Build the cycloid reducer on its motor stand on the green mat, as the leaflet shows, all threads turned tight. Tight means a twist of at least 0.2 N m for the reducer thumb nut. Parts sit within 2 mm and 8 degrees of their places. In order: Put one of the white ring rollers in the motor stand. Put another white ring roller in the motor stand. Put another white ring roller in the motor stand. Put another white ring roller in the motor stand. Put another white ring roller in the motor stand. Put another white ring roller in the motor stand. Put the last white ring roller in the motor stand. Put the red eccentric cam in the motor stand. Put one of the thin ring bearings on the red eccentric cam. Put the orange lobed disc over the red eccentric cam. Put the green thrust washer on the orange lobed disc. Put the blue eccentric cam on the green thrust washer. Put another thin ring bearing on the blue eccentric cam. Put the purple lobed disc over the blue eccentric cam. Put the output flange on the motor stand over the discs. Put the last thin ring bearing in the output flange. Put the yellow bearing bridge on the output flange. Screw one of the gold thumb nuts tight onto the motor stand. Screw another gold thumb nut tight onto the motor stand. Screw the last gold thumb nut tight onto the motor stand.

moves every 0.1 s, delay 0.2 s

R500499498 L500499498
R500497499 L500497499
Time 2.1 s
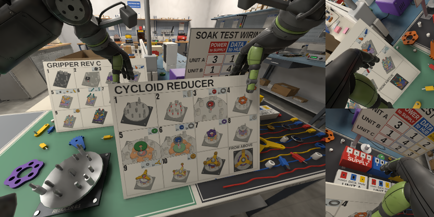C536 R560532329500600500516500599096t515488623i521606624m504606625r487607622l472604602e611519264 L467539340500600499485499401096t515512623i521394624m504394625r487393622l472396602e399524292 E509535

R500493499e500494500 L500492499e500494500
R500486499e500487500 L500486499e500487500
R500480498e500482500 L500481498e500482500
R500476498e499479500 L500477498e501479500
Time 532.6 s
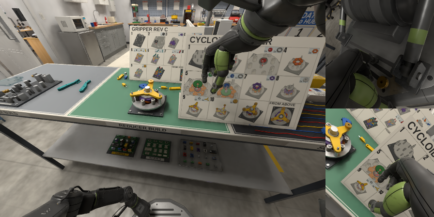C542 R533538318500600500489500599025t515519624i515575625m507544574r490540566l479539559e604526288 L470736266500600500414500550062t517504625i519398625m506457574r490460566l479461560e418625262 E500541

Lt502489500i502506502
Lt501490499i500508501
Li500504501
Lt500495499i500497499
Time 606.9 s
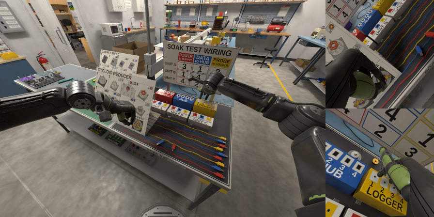C542 R558603385491599508545497589000t556604574i521587625m504633618r487588621l460623585e600560298 L463596330500600500428500431000t515458623i517446625m506456568r490459561l478460555e380548275 E500541

R501515514504500499500
R505517511502500500500
R505518506503500499500
R502517503505500498500
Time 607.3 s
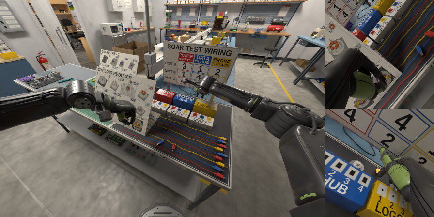C542 R556608393495599516545488589000t556604574i521587625m504633618r487588621l460623585e595563301 L463596330500600500428500431000t515458623i517446625m506456568r490459561l478460555e380548275 E500541

R503518504504500498500
R505518508
R507517512500500500500
R508514515499500501500
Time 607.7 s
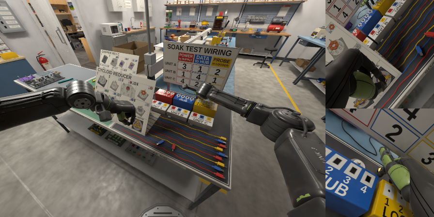C542 R558616396497598520544483588000t556604574i521587625m504633618r487588621l460623585e593568302 L463596330500600500428500431000t515458623i517446625m506456568r490459561l478460555e380548275 E500541

R508512513498500502500e485503506
R507510511497500502500e484500506
R505509507498500501500
R502508502
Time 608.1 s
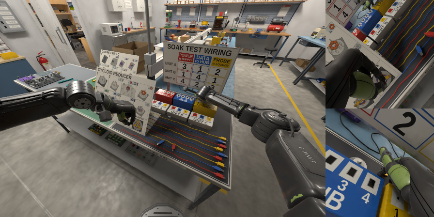C542 R561624403496598518545486588000t556604574i521587625m504633618r487588621l460623585e588571303 L463596330500600500428500431000t515458623i517446625m506456568r490459561l478460555e380548275 E500541

R501504499
hold
Rr501500501
hold
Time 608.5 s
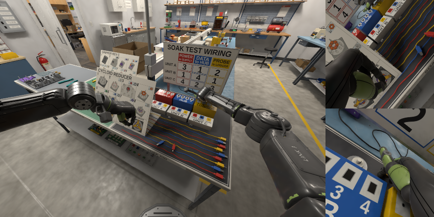C542 R562627405495599516545487589000t556604574i521587625m504633618r487587621l460623585e585572305 L463597330500600500428500431000t515458623i517446625m506456568r490459561l478460555e380548275 E500541

R500501499499500501500r501500502
R500499500495500503500
R500498500492500504500r501501501
R500499499r500502500
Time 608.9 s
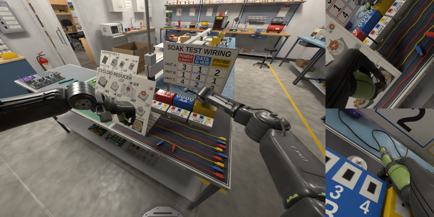C542 R563627405495599516545488589000t556604574i521587625m504633618r488587622l460623585e585572305 L463597330500600500428500431000t515458623i517446625m506456568r490459561l478460555e380548275 E500541

R500501499498500502500r500503499
Rr499503498
R500501498r499503498
Rm500490504r499503498 Lt500497499
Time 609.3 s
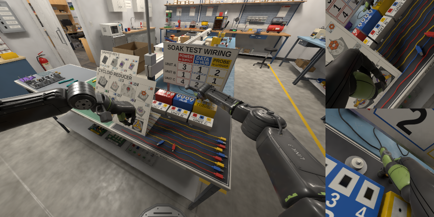C542 R563626405492599510545495589000t556604574i521587625m504633618r488587622l460623585e582571306 L463597330500600500428500431000t515458623i517446625m506456568r490459561l478460555e380548275 E500541

Rm500489505r499500500
Rm500489504r500498501
hold
Rr501498501
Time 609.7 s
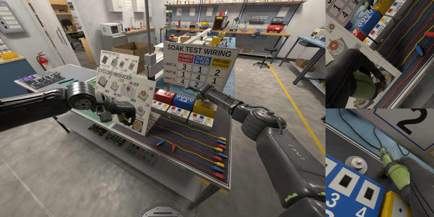C542 R562627405492599510545495589000t556604574i521587625m504624622r487590620l460623585e582571306 L463597330500600500428500431000t514458623i517446625m506456568r490459561l478460555e380548275 E500541

Rr501498501
Ri500499501r502497501
Rr502496502
Ri499500500r502495501
Ri500500499
Rr500496500
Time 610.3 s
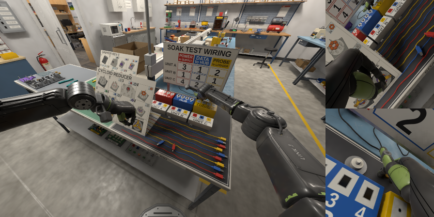C542 R563626405492599510545495589000t556604574i521586626m504621622r488587622l460623585e582571306 L463597330500600500428500431000t514458623i517446625m506456568r490459561l478460555e380548275 E500541

Rr499497499
Rr498498498
Rr498502499
Rr498503500
hold
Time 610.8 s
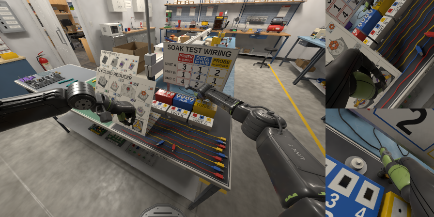C542 R563626405492599510545495589000t556604574i521586625m504621622r488586621l460623585e582571306 L463597330500600500428500431000t514458623i517446625m506456568r490459561l478460555e380548275 E500541

hold
Rr501502501
Rr502501501
Rr502500501
Rm500495502
Rr501501500
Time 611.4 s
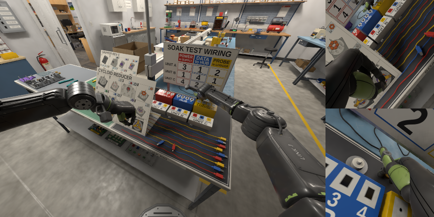C542 R562626405492599510545495589000t556604574i521587625m504621622r487587621l460623585e582571306 L463597330500600500428500431000t514458623i517446625m506456568r490459561l478460555e380548275 E500541

Rm500495502r500502500
Rm499495502r499503500
Rr498504500
Ri499499501
Rr498504500
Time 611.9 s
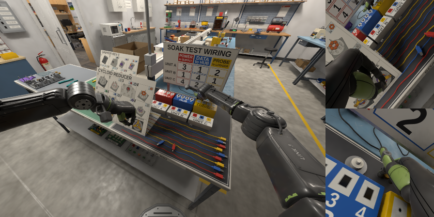C542 R563626405492599510545495589000t556604574i521586625m504617624r488586621l460623585e582571306 L463597330500600500428500431000t514458623i517446625m506456568r490459561l478460555e380548275 E500541

Rr499504500
Ri500501500r500503500
Ri501502499r502501500
Rr502498500
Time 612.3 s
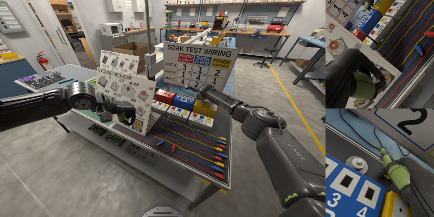C542 R562626405492599510545495589000t556604574i520586626m504615625r486589621l460623585e582571306 L463597330500600500428500431000t514458623i517446625m506456568r490459561l478460555e380548275 E500541

Rr502496500
Ri500503500
Rr501498500
Ri499502500
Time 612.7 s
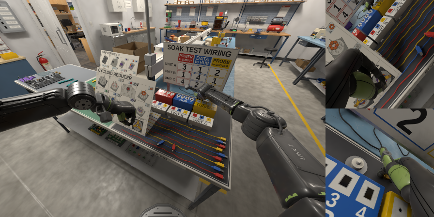C542 R562626405492599510545495589000t556604574i522586625m504615625r487589621l460623585e582571306 L463597330500600500428500431000t514458623i517446625m506456568r490459561l478460555e380548275 E500541

Ri498501500
Ri498500500r500500501
R499497497501500500500i498499500
R499492496502500499500m501498500
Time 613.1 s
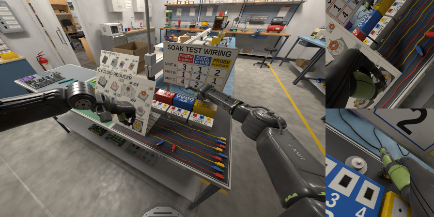C542 R562627405492599510545495589000t556604574i521587625m503615625r488588621l460623585e582571306 L463597330500600500428500431000t514458623i517446625m506456568r490459561l478460555e380548275 E500541

R499490494504500498500
R497491491507500497500r501501499
R495492487507500497500i500501500
R493490485505500498500i501502500
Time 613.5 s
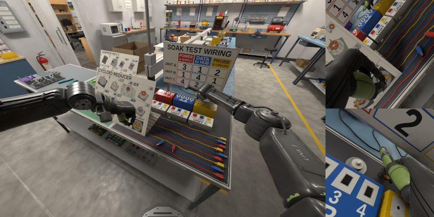C542 R562624404494599513545491589000t556604574i520586625m504615625r487588622l460623585e585570305 L463597330500600500428500431000t514458623i517446625m506456568r490459561l478460555e380548275 E500541

R493486485i501503500
R493483485i501504500m500498501
R495481489499500500500r500502500e506489498
R497480493497500501500i500503500e501486502
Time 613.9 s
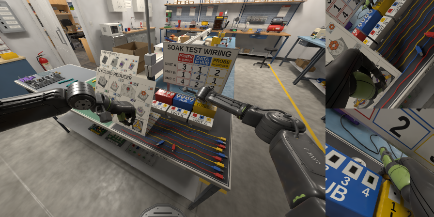C542 R559620399497598521545483588000t556604574i521586625m504615625r488588621l460623585e592570302 L463597330500600500428500431000t514458623i517446625m506456568r490459561l478460555e380548275 E500541

R497479493496500502500i499502500
R496479490i498500499
R496479491499500501500
R497480493
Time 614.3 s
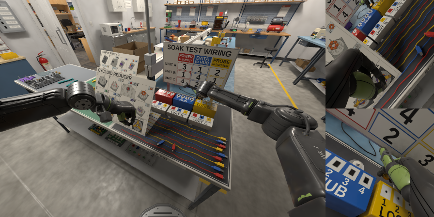C542 R557612395496598517545486588000t556604574i522588626m504615625r487589621l460623585e594564301 L463597330500600500428500431000t514458623i517446625m506456568r490459561l478460555e380548275 E500541

R498486495i498500500
Ri499498501
R500498499
Rm500498500r500501500
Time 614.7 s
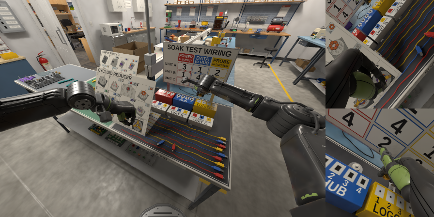C542 R556605392495599517545487588000t556604574i521587625m504615625r487590621l460623585e596561301 L463596330500600500428500431000t514458623i517446625m506456568r490459561l478460555e380548275 E500541

Ri500501500
Ri501503500m500498500
Ri502503500
hold
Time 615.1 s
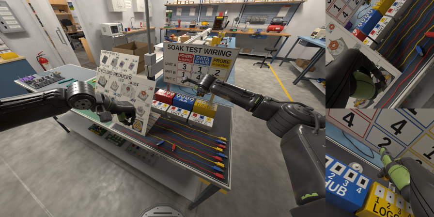C542 R556605392495599516545488588000t556604574i520585626m504614625r486590621l460623585e596561301 L463597330500600500428500431000t514458623i517446625m506456568r490459561l478460555e380548275 E500541

Ri501502499
Ri500502499m499498501
Ri498502499
hold
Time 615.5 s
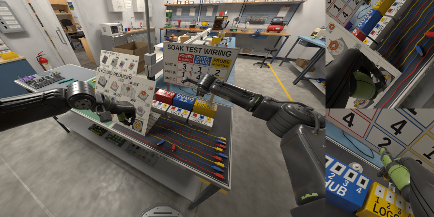C542 R556604392495599516545488588000t556604574i522587626m504614625r486590621l460623585e596561301 L463597330500600500428500431000t514458623i517446625m506456568r490459561l478460555e380548275 E500541

Ri498500500
Ri498498501
hold
Ri498498501
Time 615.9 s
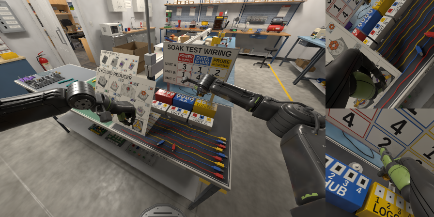C542 R556605392495599516545488588000t556604574i521587625m503614625r486590621l460623585e596561301 L463597330500600500428500431000t514458623i517446625m506456568r490459561l478460555e380548275 E500541

Ri499500500
Ri499502499r501500500
Ri500502499m500498500
Ri501502499r501499500
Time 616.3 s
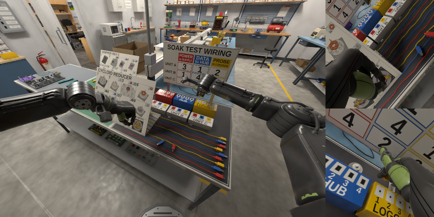C542 R556605392495599516545488588000t556604574i520585626m503614625r486590621l460623585e596561301 L463597330500600500428500431000t514458623i517446625m506456568r490459561l478460555e380548275 E500541

Ri501504500
hold
Rm499497501
Ri499503500m500497501
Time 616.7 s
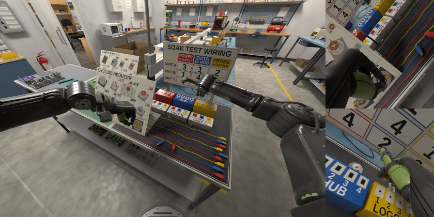C542 R556605392495599516545488588000t556604574i521586625m503614625r486589621l460623585e596561301 L463597330500600500428500431000t514458623i517446625m506456568r490459561l478460555e380548275 E500541

Ri498502500
Ri498501500
R499498495i498500500
R494497485i498499500
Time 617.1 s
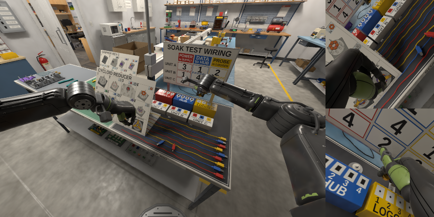C542 R556605392495599516545488588000t556604574i521588625m503614625r486589621l460623585e596561301 L463597330500600500428500431000t514458623i517446625m506456568r490459561l478460555e380548275 E500541

R490497476m501498501
R487497471
R486497469499499500500i499501499
R484499466499498500500e506498496
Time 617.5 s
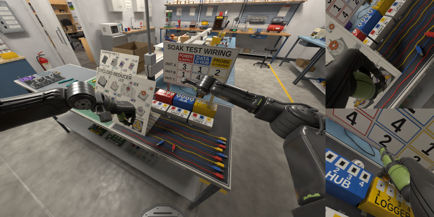C542 R553604386495598517545487588000t556604574i520586626m503613625r486589621l460623585e598561299 L463597330500600500428500431000t514458623i517446625m506456568r490459561l478460555e380548275 E500541

R484501464499498500500i499502500r501500501e506498496
R483503464498497501500m500499500e506500496
R484504464497496501500r501499500
R484504464497495501500
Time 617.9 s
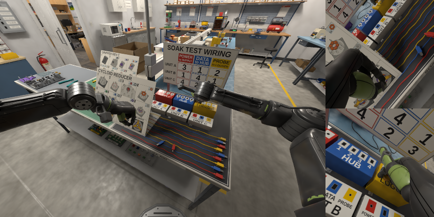C542 R546604372495599516543488589000t556604574i520585625m503614625r486589622l460623585e602562297 L463597330500600500428500431000t514458623i517446625m506456568r490459561l478460555e380548275 E500541

R483505465498495501500m500498500r501499500
R483505465498495501500
R484505465497495501500
R484505465497496501500e498502501
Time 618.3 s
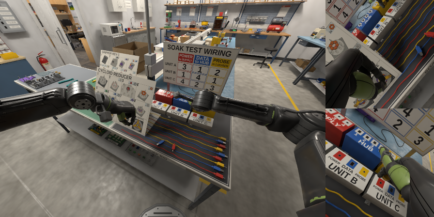C542 R539606357492599513537491592000t556604574i520586626m503614625r486588622l460623585e604563295 L463596330500600500428500431000t514458623i517446625m506456568r490459561l478460555e380548275 E500541

R484508466498496501500m499498501e496503502
R485514468499496500500e494506503 Lt501496499
R487520472499497500500m500498501
R490522478
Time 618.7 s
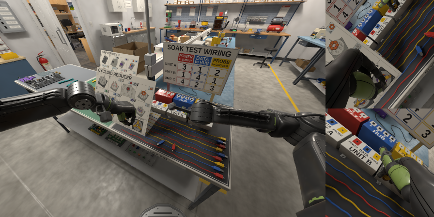C542 R532610341490599509531494595000t556604574i520586626m503614625r486588622l460623585e604565296 L463597330500600500428500431000t514458623i517446625m506456568r490459561l478460555e380548275 E500541

R492523484r500501500
R494522487
R496520490
R498515494 Lt501497499
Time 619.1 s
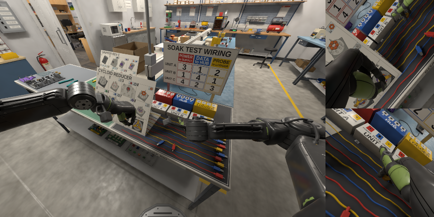C542 R527620332490599508529495596000t556604574i520586626m503613625r486588622l460623585e601571297 L463597330500600500428500431000t514458623i517446625m506456568r490459561l478460555e380548275 E500541

R499509497
R500504498
hold
R501500499499500500500
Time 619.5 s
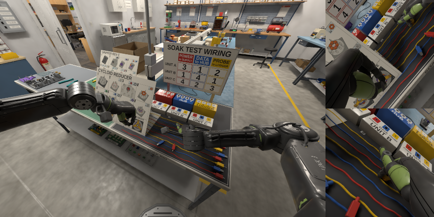C542 R525627329490599508529495596000t556604574i520586626m503614625r485588622l460623585e600575296 L463597330500600500428500431000t514458623i517446625m506456568r490459561l478460555e380548275 E500541

hold
hold
R501501499
hold
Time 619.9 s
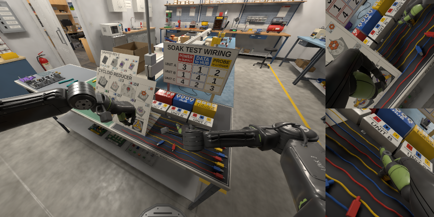C542 R525627329490599508529495596000t556604574i520586626m503614625r485588622l460623585e600575296 L463597330500600500428500431000t514458623i517446625m506456568r490459561l478460555e380548275 E500541

R501501499
Ri500500499
hold
Ri500501500
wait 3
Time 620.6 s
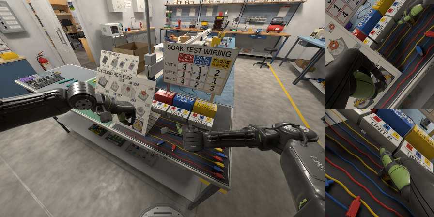C542 R525627329491599508529495596000t556604574i520586625m503614625r486588622l460623585e600575296 L463597330500600500428500431000t514458623i517446625m506456568r490459561l478460555e380548275 E500541

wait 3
Ri500491499m500514495r504487499
Ri500490499m500517493
Ri500492500m500517492
Ri500497500m500510495r501494499
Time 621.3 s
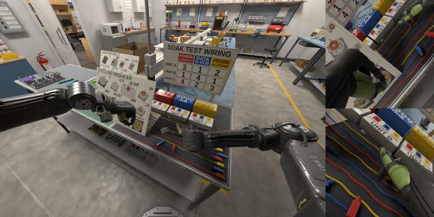C542 R526627329491599508529495596000t556604574i520582625m503620623r488584622l460623585e599575296 L463597330500600500428500431000t514458623i517446625m506456568r490459561l478460555e380548275 E500541

Rm500504499
Rm500501501
hold
Rm500499501
hold
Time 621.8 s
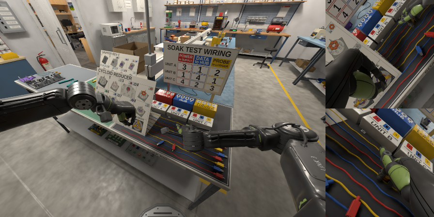C542 R525627329490599508529495596000t556604574i520577625m503634618r490574620l460623585e600576296 L463597330500600500428500431000t514458623i517446625m506456568r490459561l478460555e380548275 E500541

hold
R501490499 Lt500500499i500501500
R503478499500499500500e505486501 Lt500510501i499491502m500500502r500500502l500500502
R510466499499496498500e511477498 Lt500522501i498481501m500499503r501501503
R517459498497494496500m501500499e516471494 L503499498t500523501i498478500m500500505r501502503
R522455498496492495500e521468489 L514500497500502500500m500501504r500501503l500500502
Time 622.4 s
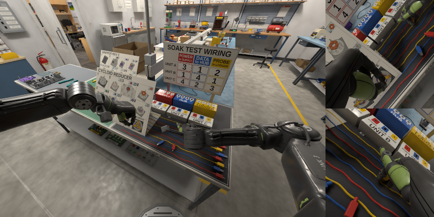C542 R526623329490599507528496596000t556604574i520576625m503633619r490574620l460623585e600573296 L463597330500600500428500431000t514460623i517445626m506456569r490459561l478460555e380548275 E500541

R525455497497491495500 L526501495500505500500m500501503
R528457494497490496500 L534502494500506500500i500498500r500499502l501501502
R531459491498490496500 L538503494500507500500t501500500r500499501
R533461487499489498500 L540504493500507500500i500501500
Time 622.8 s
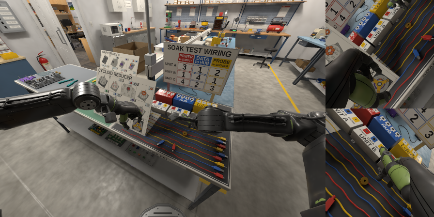C542 R535604328497600502517498599000t556604574i520576625m504633618r490574620l460623585e609560292 L469597329500600500425500433027t514482624i515424626m506457574r490461565l478460558e383548279 E500541

R534463484500489499500 L540504494500507500500e528497527
R535464482500489500500 L540505498500507500500e529496526
R534465482499489500500 L538506502500507500500
R532467483499489500500 L537508507500507499500t500499500i500501499
